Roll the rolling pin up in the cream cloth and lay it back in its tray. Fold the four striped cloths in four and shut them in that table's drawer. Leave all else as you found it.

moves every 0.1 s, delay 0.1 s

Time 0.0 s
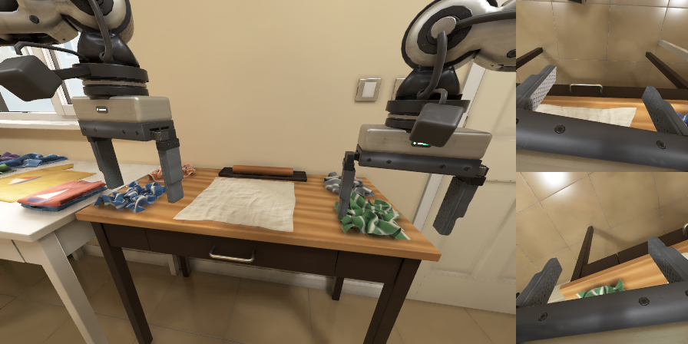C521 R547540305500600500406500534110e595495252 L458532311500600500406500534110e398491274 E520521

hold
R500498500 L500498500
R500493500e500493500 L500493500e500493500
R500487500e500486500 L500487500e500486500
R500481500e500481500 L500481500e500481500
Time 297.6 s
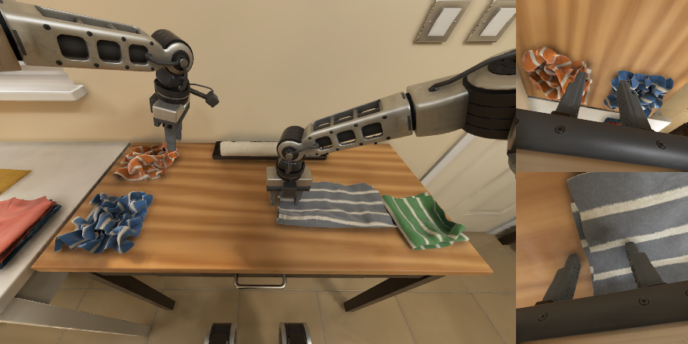C546 R520615329501600500600499499058e576522304 L443575350471596499500499400040e415505296 E500546

R501501500
R500502500
R500503500
R500504500
R501504500500500500493
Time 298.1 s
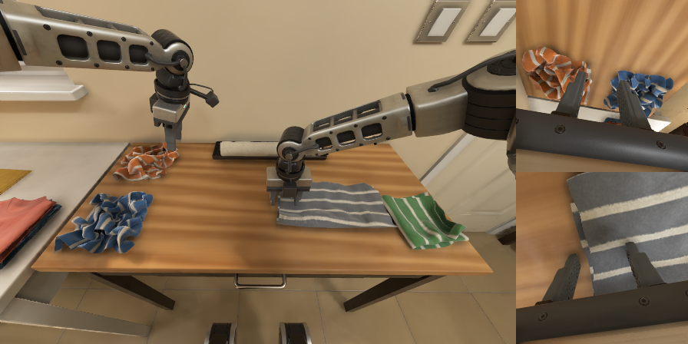C546 R520615330502600500600498499058e575523305 L443575350471596499500499400040e415506297 E500546

R503503500
R504503499500500501485
R505503499
R506503500500500500476
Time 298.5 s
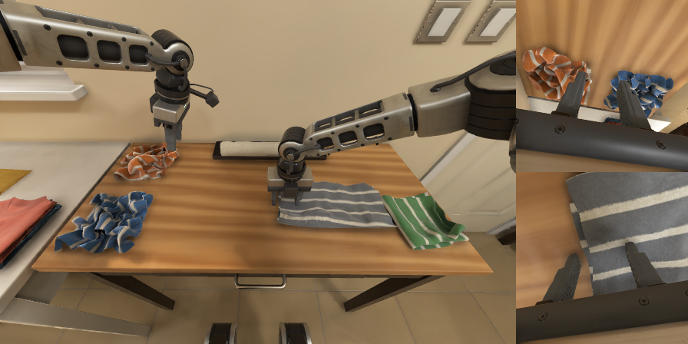C546 R521615329501600501600499499058e576523304 L443575350471596499500499400040e415506296 E500546

R506503500
R504503499500500501490
R504503499500500500492
R504503500499500500490
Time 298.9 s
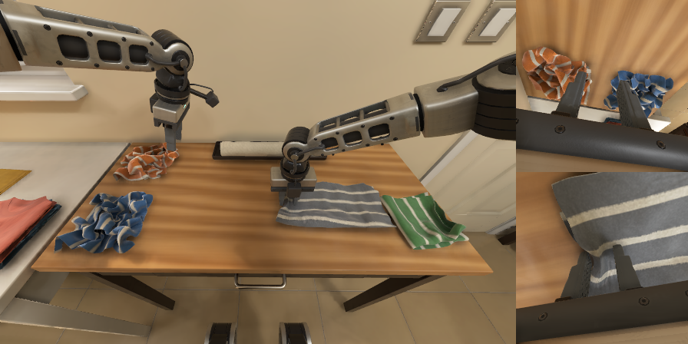C546 R523615329501600501600499499026e578522304 L443575350471596499500499400040e415506297 E500546

R505503500
R505503499500500500491
R505504499
R505504499500500500494
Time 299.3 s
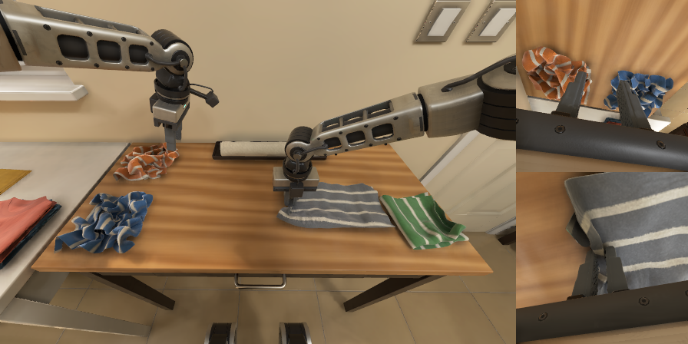C546 R524615329501600501600499499011e579522303 L443575350471596499500499400040e415506296 E500546

R505504499499500500494
R505504499
hold
hold
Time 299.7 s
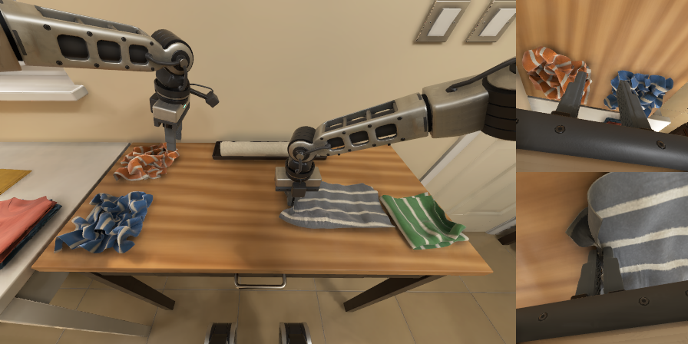C546 R526615329501600500600499499006e580522303 L443575350471596499500499400040e415506297 E500546

R502504500500500500490
hold
hold
R501504499
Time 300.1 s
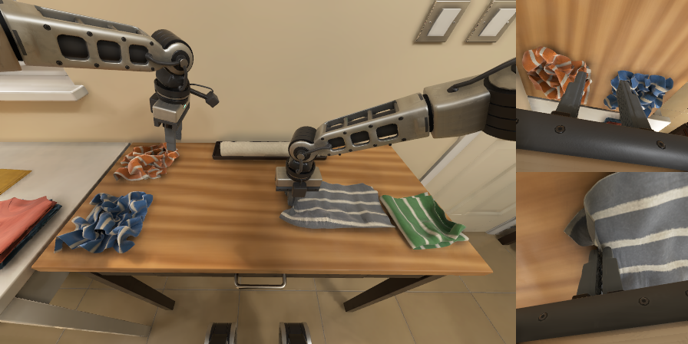C546 R526615330501600501600499499004e581522303 L443575350471596499500499400040e415506297 E500546

hold
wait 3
R504496499
R506488499
R507479500
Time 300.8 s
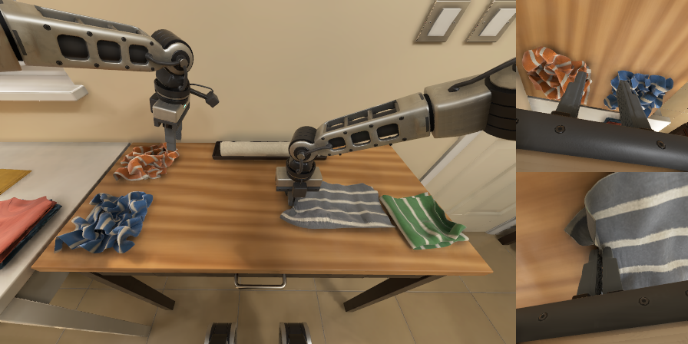C546 R526614329501600500600499499004e581522302 L443575350471596499500499400040e415505296 E500546

R508475500
R510475500
R512476499
R516477500
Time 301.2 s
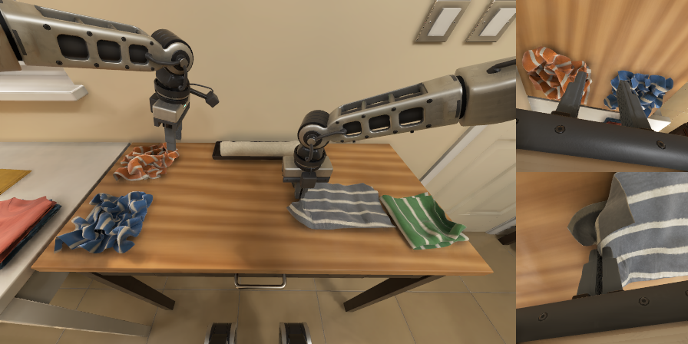C546 R530604329501600500600499499004e586516299 L443575350471596499500499400040e415505296 E500546

R521478500
R527480500
R530482499
R532485499
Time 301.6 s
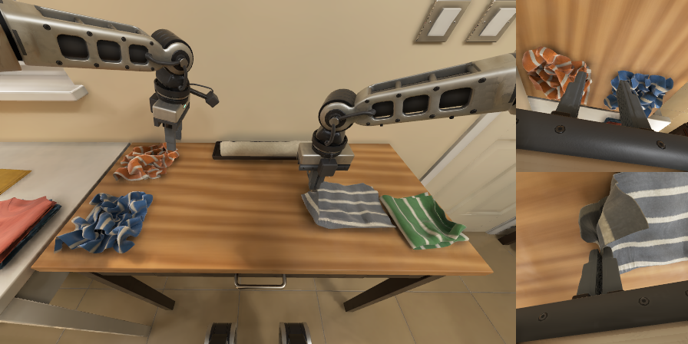C546 R539594329501600501600499499004e595512293 L443575350471596499500499400040e415505296 E500546

R533490499e522497481
R532498499e519499483
R531503499e518504484
R531508499e519514485
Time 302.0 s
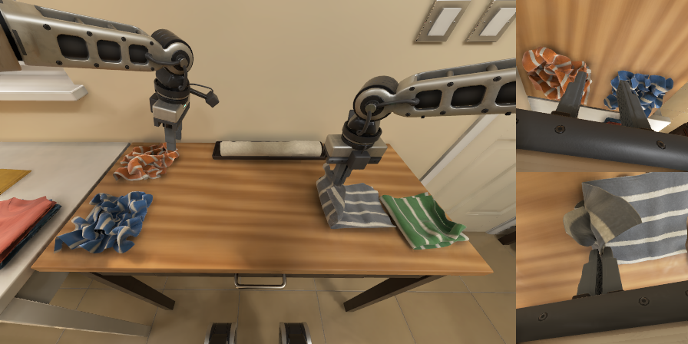C546 R553590329501600500600499499004e605510285 L443575350471596499500499400040e415505296 E500546

R530511499e519517485
R527513499
R523514499
R519516500
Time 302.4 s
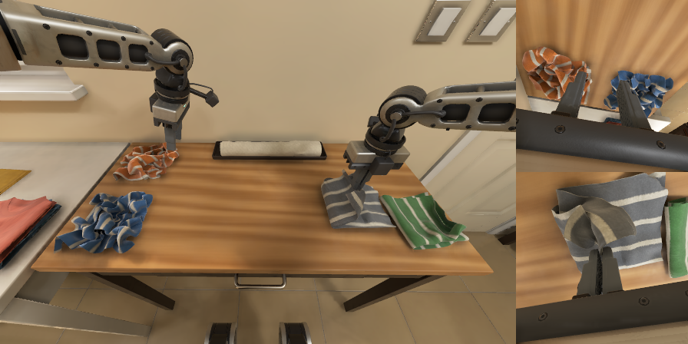C546 R567594328501600500600499499004e613516278 L443575350471596499500499400040e415505296 E500546

R516517500
R513519499e507515494
R511519499
R510517499
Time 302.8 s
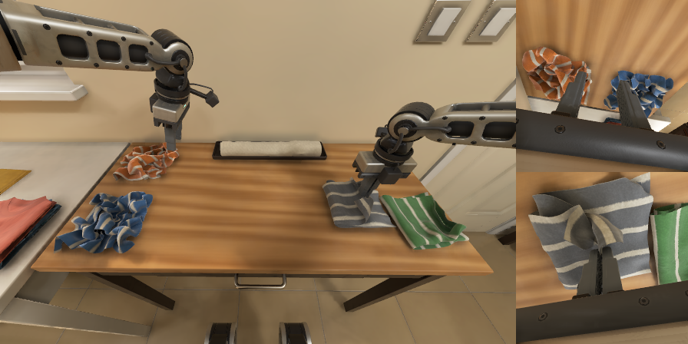C546 R574602328501600500600499499004e616521276 L443575350471596499500499400040e415505296 E500546

R507512500
R503507499
R501502500
R500500500
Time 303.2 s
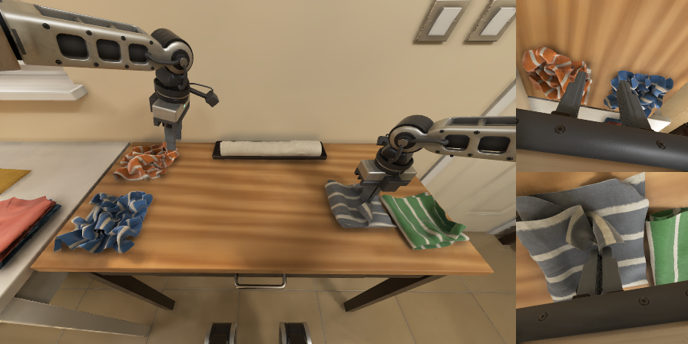C546 R577607328501600500600499499004e617524275 L443575350471596499500499400040e415505296 E500546

hold
hold
R500500500500500504500
R501501500500500508500
R502502500500500512500
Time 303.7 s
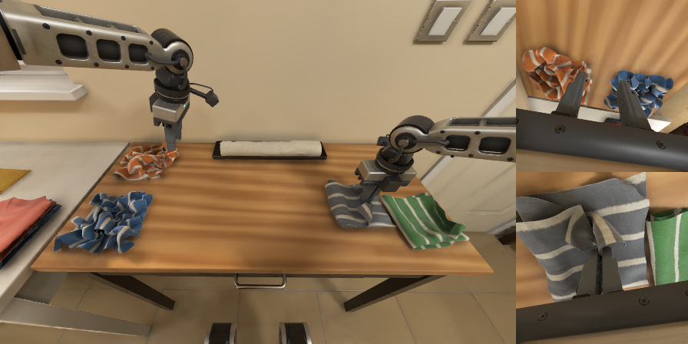C546 R577607328499600500600501499004e618524274 L443575350471596499500499400040e415505296 E500546

R502502500500500515500
R501501500500499517500
R502501500500499517500
R502501500500500517500
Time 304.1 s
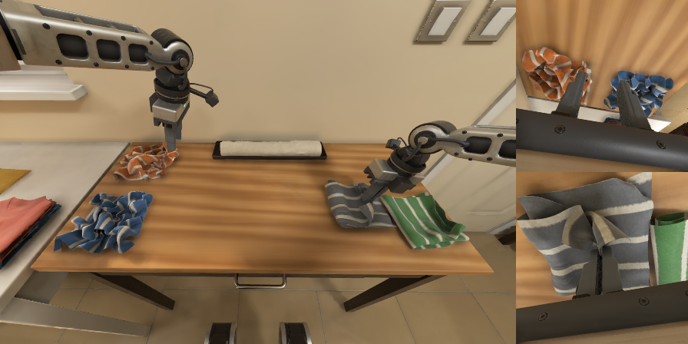C546 R578608328474597500597526500004e622529267 L443575350471596499500499400040e415505296 E500546

R503501500500501517500
R503500500501500516500
R503499501501500514500
R503500500500500510500
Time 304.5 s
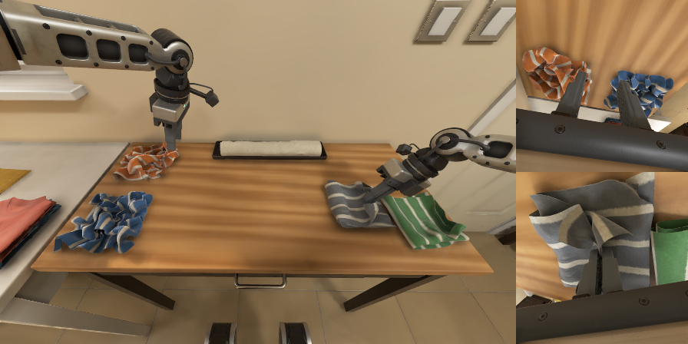C546 R579608328451587501587549500004e624532263 L443575350471596499500499400040e415505296 E500546

R503500500500500506510
R502500500500500502508
R501500500500500500511
R501501500500500500500
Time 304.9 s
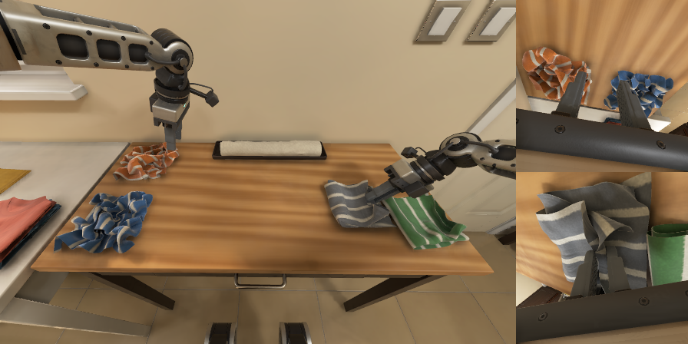C546 R580608328445583501583555500012e624533263 L443575350471596499500499400040e415505296 E500546

R502500500
R506500499
R510499500
R513499500
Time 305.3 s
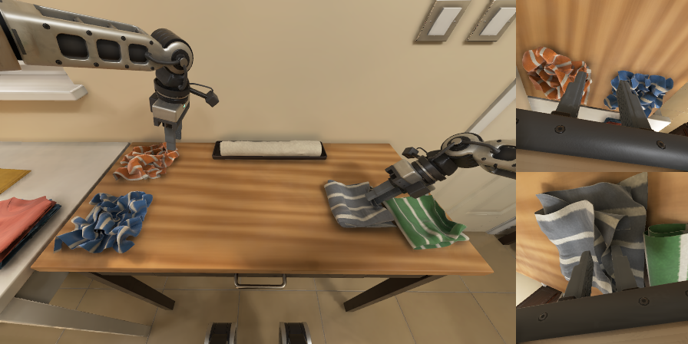C546 R582608328445583501583555500024e624533262 L443575350471596499500499400040e415505296 E500546

R516499500
R516499499
R514497499
R512493500500500498500
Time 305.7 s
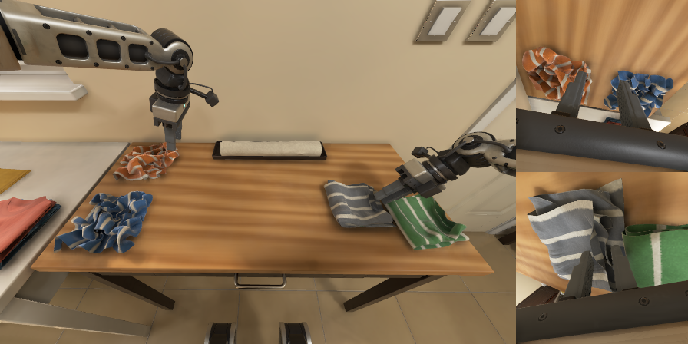C546 R588608327445583501583555500024e625533261 L443575350471596499500499400040e415505296 E500546

R510487501500500496500
R508480500500500493500
R507476500500500492500
R506478500500500493500e501490496
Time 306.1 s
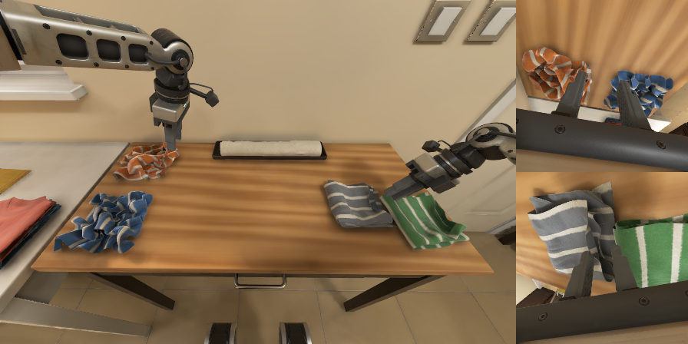C546 R593602327450586501586550500024e626531259 L443575350471596499500499400040e415505296 E500546

R505483500500500494500
R503491500500500496500
hold
hold
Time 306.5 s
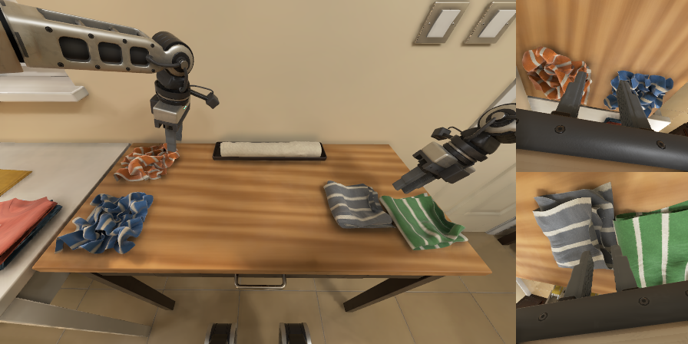C546 R595595327458591501591542499024e626529257 L443576350471596499500499400040e415506297 E500546

hold
R498500500499500499497 L498500496501497499500
R496500500499500498494 L496502491502494499500
R494499500500500497500 L494503489502492498500
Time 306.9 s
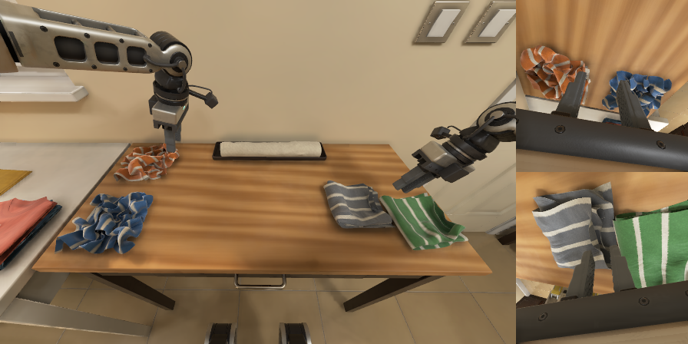C546 R594595328459591500591541499018e626529257 L443576349471596499503500400040e414506296 E500546

R494499499501500496497 L493503487502490498500
R493499500500500495500 L493503485503488497500
R492499500500500495497 L492503484503487497500
R491499500500500495500 L491503483503487497500
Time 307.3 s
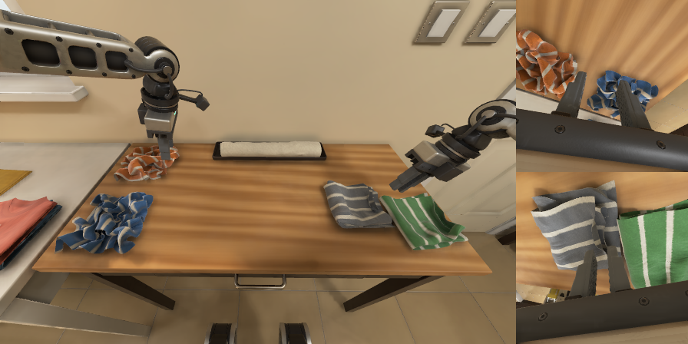C546 R591595327465594501594535499012e626529258 L440578343475597499519504402040e408505292 E500546

R491499500500500494500 L490504482503486497500
R491499500500500494500 L490504481503485497500
R491499500500500494496 L490505480503485497497
R491499500500500494500 L490505480503485497500
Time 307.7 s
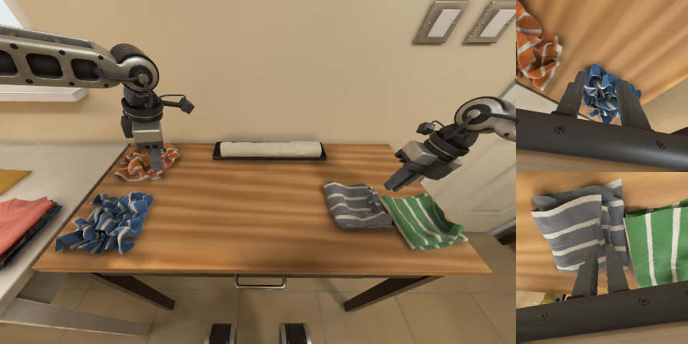C546 R588595327473596501596527499006e625528260 L435579335480598499541507409040e399505286 E500546

R490499499500500495500 L490504480503484497500e478511482
R491500499500500495500e497496506 L490505480503484497500
R492500500500500495494e496494508 L490506481502485497500
R492499500500500495500 L492505482502486497500e483510483
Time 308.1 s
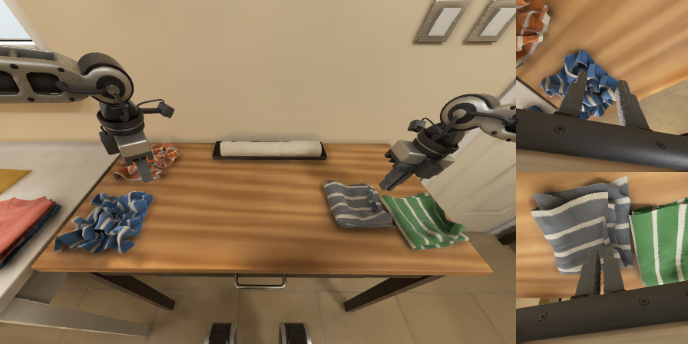C546 R584594327482598501598518499000e624526262 L431581326485599500562509422037e390508278 E500546

R493500499500500496500 L492506482502486497500e483516483
R493501499500500496500 L492507482501485497500
R494502500500500496500 L492508483501485498500
R494504499499500497500 L493509482501485498500
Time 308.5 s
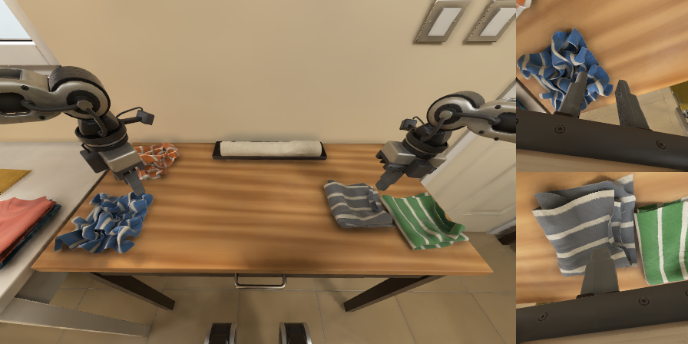C546 R580594327489599501599511499000e622524266 L427584317490599499580508440037e381514269 E500546

R494505499499500497500 L493510481501484497500
R494506499500500496500 L492512481501484497500
R494507498500500496500 L492513481500484498500e488517480
R494508499500500497500 L493513481500484498500
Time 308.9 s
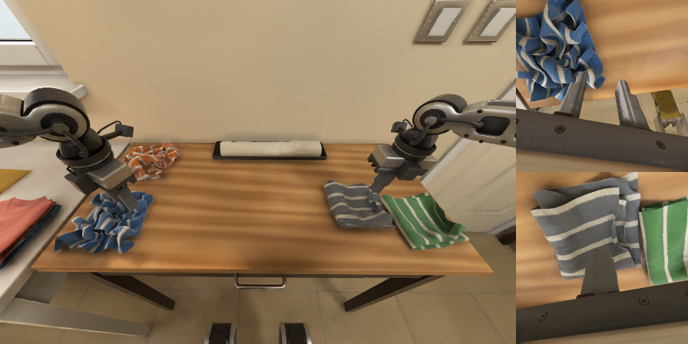C546 R578596327494600500600506499000e621524268 L424589309494600499591505459037e377518262 E500546

R494508499500500497500 L493513482501484498500
R495508499 L494513483501485498500
R495507499500500498500 L494512483500486498500
R496507499500500497500 L494511485500487498500
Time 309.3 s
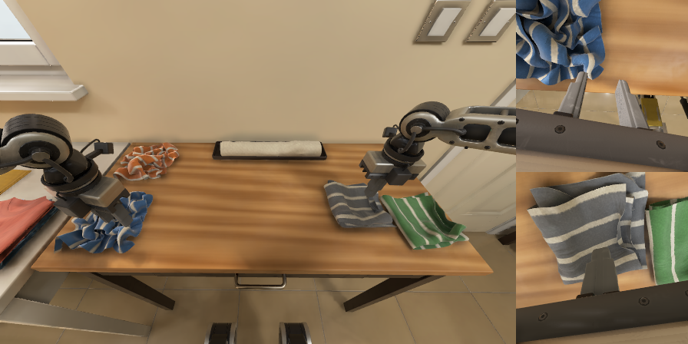C546 R575600326497600500600503499000e619524271 L421594301497600499598502482037e373525253 E500546

R497506499 L495510488500489498500
R497505499500500499500 L496508490500491499500
R498504500500500499500 L497506492500493499500
R499502500500500499500 L499503496500496500500
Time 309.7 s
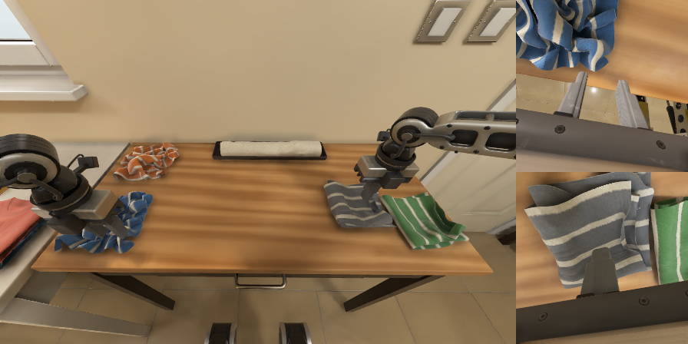C546 R574602326500600500600500499000e618525273 L419598296500600499600500498037e371528245 E500546

hold
L500500500500500500500
hold
R500500500
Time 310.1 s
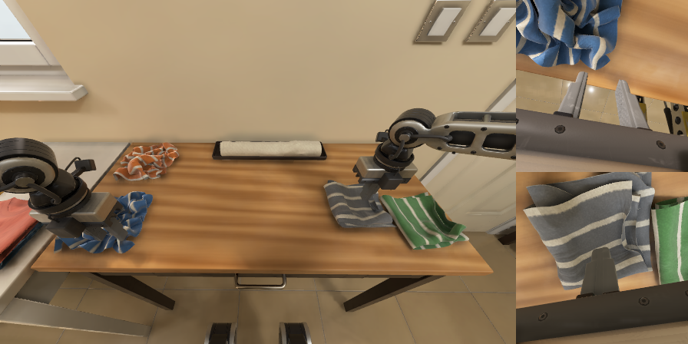C546 R574603326501600500600499499000e618525274 L419599296500600499600500500037e371529244 E500546

R500504500 L500506500
R500509500 L500512500
R500513500 L499517500
R500515500 L499521500
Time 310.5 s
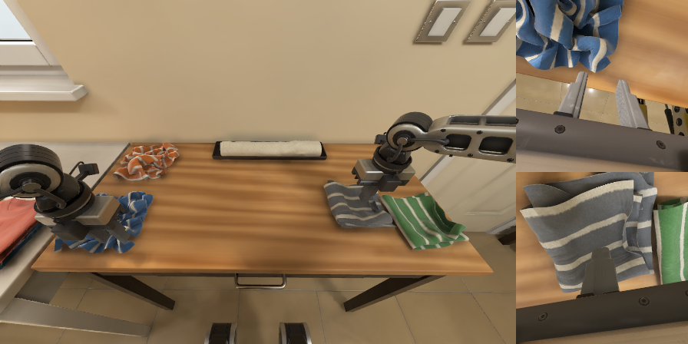C546 R574605326501600500600499499000e618525274 L419602296500600499600500500037e371529245 E500546

R500516500 L500522500e501505506
R500516500e497503506 L500521500e501505507
R500512500 L500517501e502503505
R500509501 L500513500
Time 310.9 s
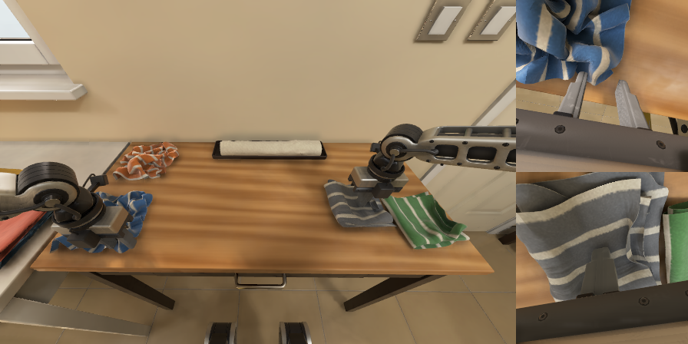C546 R573612326501600500600499499000e616527276 L419612295500600499600500500037e371531247 E500546

R501506500 L500507500
hold
hold
L500500500500500500497
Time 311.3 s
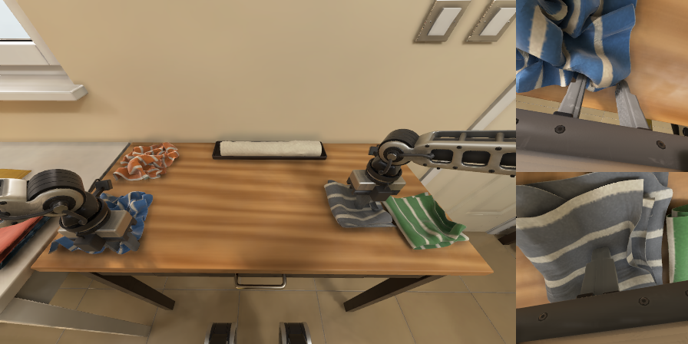C546 R574614326501600500600499499000e616528277 L419614296500600499600500500037e372531249 E500546

L500500500500500500496
hold
R500501500 L500501500500500500503
R500502500 L500502500
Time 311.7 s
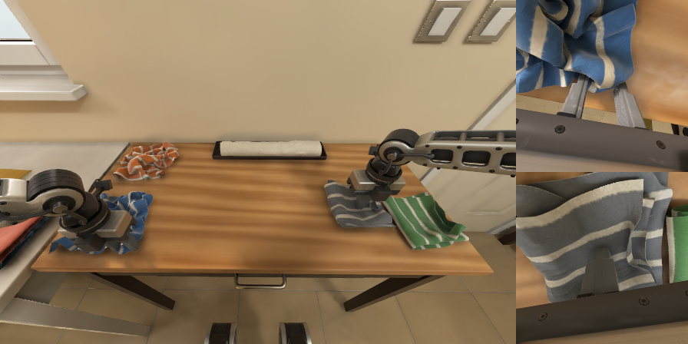C546 R574614326501600500600499499000e616528277 L419614296500600499600500500034e372531249 E500546

L500502500
L499502500500500500495
R501501500 L499503500
R503502500 L500503499500500500495
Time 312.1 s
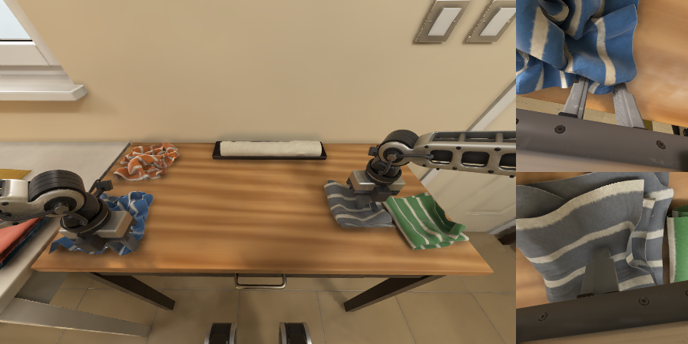C546 R574614326501600500600499499000e616528277 L419615296500600499600500500031e372531249 E500546

R504502500 L499502499
R504502500 L499502499500500500495
R504502499
R504502499 L500503500499500499494
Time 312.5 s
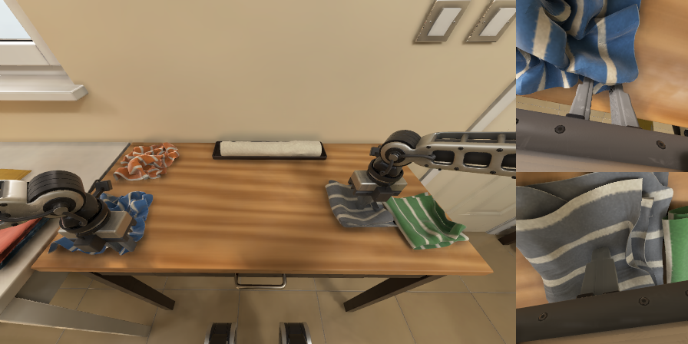C546 R575614326501600500600499499000e616528276 L418615296500600500600500500021e372531249 E500546

R505502499
R505503500 L499502500500500500495
R505503500
R505503499 L500502499500500500497
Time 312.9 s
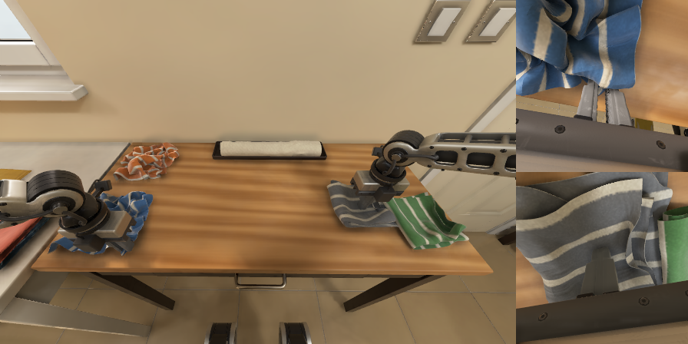C546 R577615326501600501600499499000e617528275 L418615296500600500600500500011e372531249 E500546

R505503499 L499502499
R505502499 L499503500499500500495
R505502499
R504503500 L499502500
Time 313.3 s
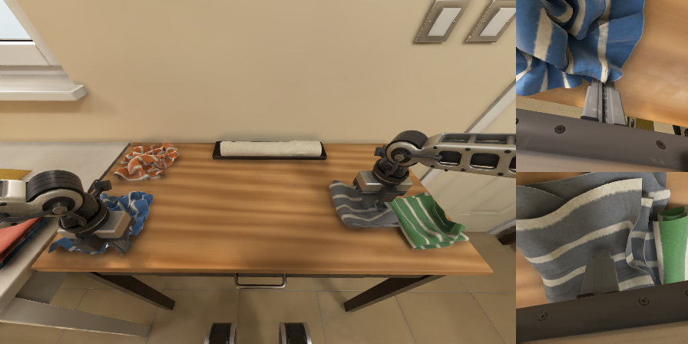C546 R578614326501600501600499499000e618529274 L418615296500600499600500500003e372531249 E500546

R503503500
hold
hold
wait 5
R501496500500498500510 L500493501500502500500
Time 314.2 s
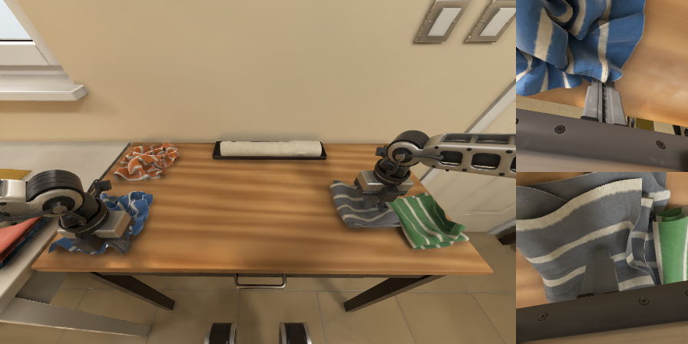C546 R579614326501600500600499499000e618529274 L418615296500600499600500500003e372531249 E500546

R501488500500495501507 L499482503501504500500
R499481501500494502500 L500472505501506500500
R498477500500493503505 L499467506501507500500
R498474501500491504500 L499463507501508500500
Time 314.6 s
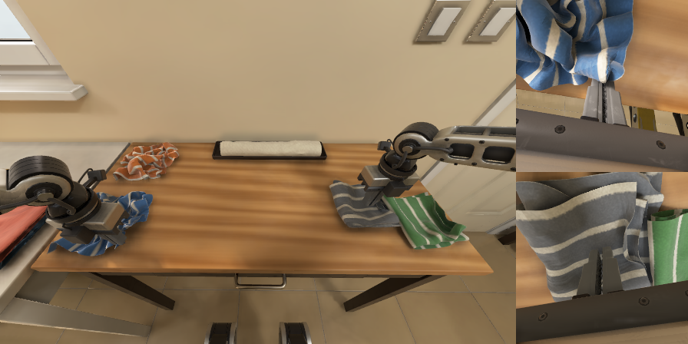C546 R579608326499600500600501506004e619527272 L418606297500600501600500493003e371531246 E500546

R498474501500491504500 L500461507501509500500
R497475501501491504500 L500462507501510500500
R497478501501491504505 L500463508500510500500
R496480501501490504500 L501463509501510500500
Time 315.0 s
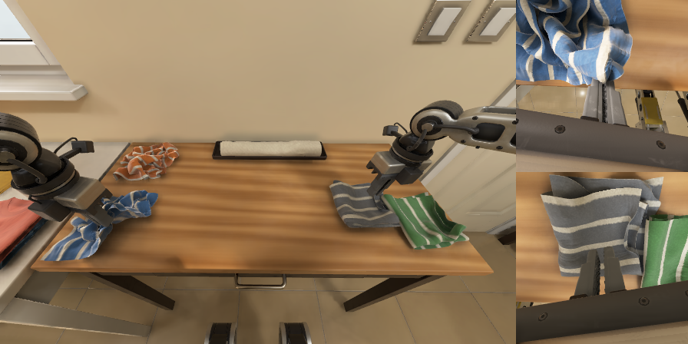C546 R578597326492600501598507520013e621525268 L417589300500600502598500479003e371529244 E500546

R494481502501489505503 L502464510502511501500
R491482502502489507500 L503463510502512501500
R488483503502488508503 L505462511502513501500
R485484503503487508500 L508462511502514501500e504484513
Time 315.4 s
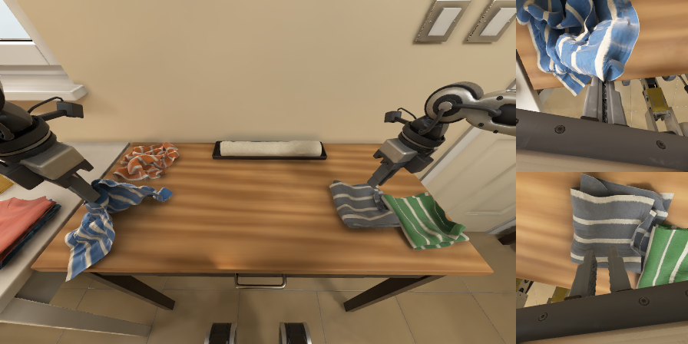C546 R574588327482598501591517539018e622524266 L419570305500600506591502460003e372525248 E500546

R483484503504487509503e499496500 L509462512503514501500e505482514
R482484502504487510500 L510462513503515501500e506483515
R480484503504486510503 L511463513503516501500e508482516
R479485503504486510500 L512463513503515502500
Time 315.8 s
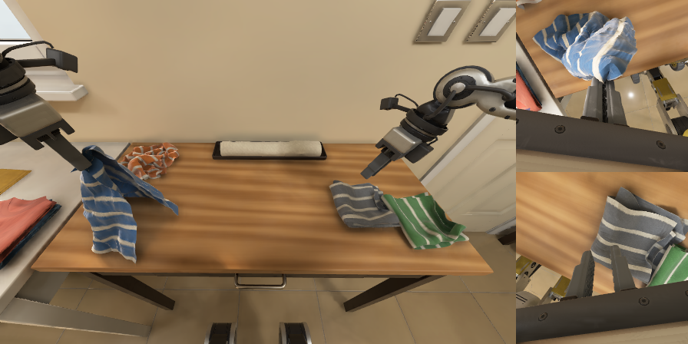C546 R567581328469595502579525556025e622523266 L423555310500600509581505442003e374519253 E500546

R479485503505487511503 L512464513504515502500
R479486503506488511500 L513466512503515502500
R479486503506488510500 L513468512503514502500
R479486502505489510500 L513471511503513501500
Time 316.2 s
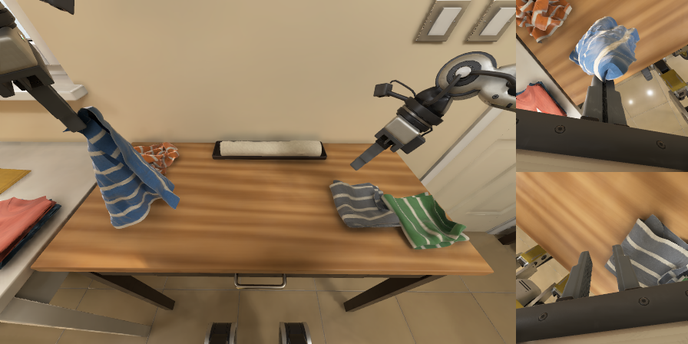C546 R556574330452588501560531574027e621523268 L429537316499599515564512424003e380509262 E500546

R480487502505490510504 L513474510503512501500
R480487502506491510500 L514476510503512502500
R480487502507491510500 L516477510502512502500
R479487502508491510500 L518478510502511502500e515483512
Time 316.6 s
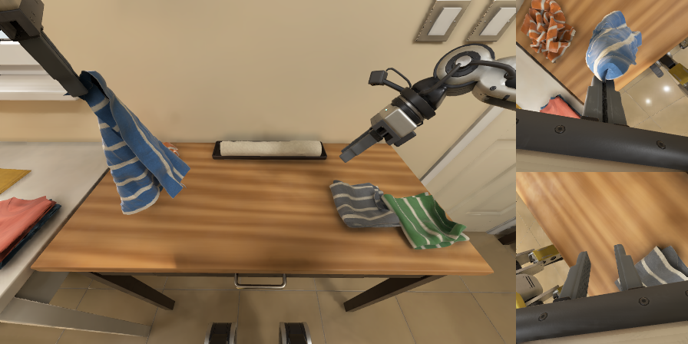C546 R548569330441581501545532583031e620524269 L434527320500598518550516415003e384504266 E500546

R478487502508492511500 L519478510503511502500e516482511
R476487502509492512500 L521479510503511502500e517484511
R476487502510492512503 L522480509503511503500e519482510
R476487503510492511500 L523480509503511503500e520482509
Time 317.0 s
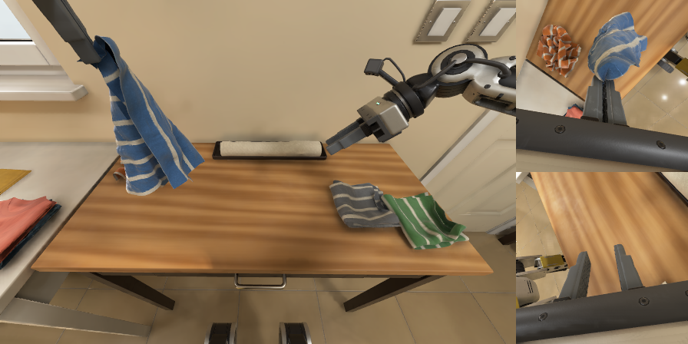C546 R538563331428569503528526592031e620526271 L443518325500598522534520408003e391497272 E500546

R476487502510493511504 L524480509502511502500e521482508
R476487502509493512500 L523482510502511502500e521483508
R477488501509493511500 L523483509503510503500
R479489501509494510500 L522485508503509502500
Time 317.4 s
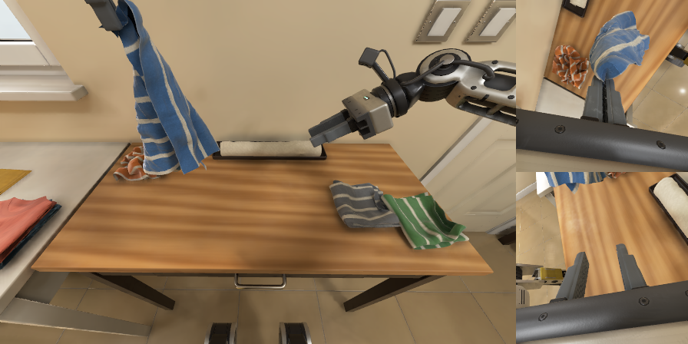C546 R527557332417555503514516598036e618528274 L453509329500597525518525405003e400489276 E500546

R481490501508495510500 L521486507502508502500e520488504
R483491501507495509500 L518487506501507502500e519488503
R485492501507496508504 L516488505502506502500
R487493501506497506500 L513491505502505501500
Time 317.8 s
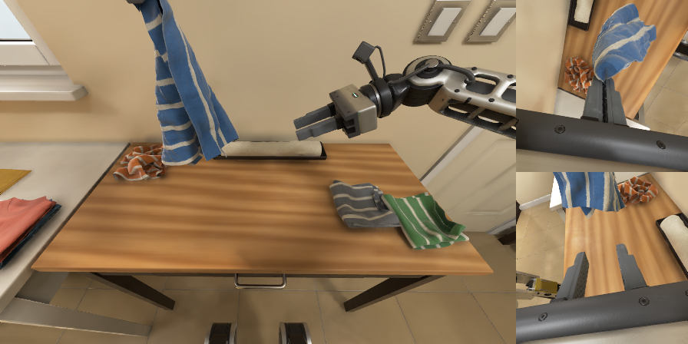C546 R519553333410543502504505600036e616532277 L462503332500596527505527404003e409483278 E500546

R490495500504497505500 L510493504501504501500
R495497500 L505496502
L502499500500501500500
R500500500
